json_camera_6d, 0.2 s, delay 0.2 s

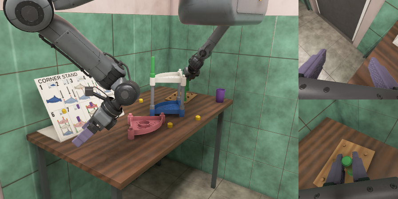R 259 -142 1672, -11 36 93, 99 -3 13, 20. L -217 114 811, -72 65 24, 4 -31 95, 94. Base. Camera 1245, 1 -95 -31
{"right": {"position": [0.259, -0.142, 1.672], "rotation": [-0.075, -0.932, 0.355, 0.991, -0.031, 0.130], "gripper": 0.020}, "left": {"position": [-0.217, 0.114, 0.811], "rotation": [-0.688, -0.696, -0.203, 0.036, -0.312, 0.949], "gripper": 0.094}, "base": [0.000, 0.000, 0.000]}

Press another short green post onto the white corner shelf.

{"right": {"position": [0.261, -0.140, 1.670], "rotation": [-0.077, -0.932, 0.355, 0.991, -0.032, 0.130], "gripper": 0.000}, "left": {"position": [-0.215, 0.115, 0.809], "rotation": [-0.689, -0.696, -0.202, 0.036, -0.311, 0.950], "gripper": 0.094}, "base": [-0.096, -0.006, 0.000]}
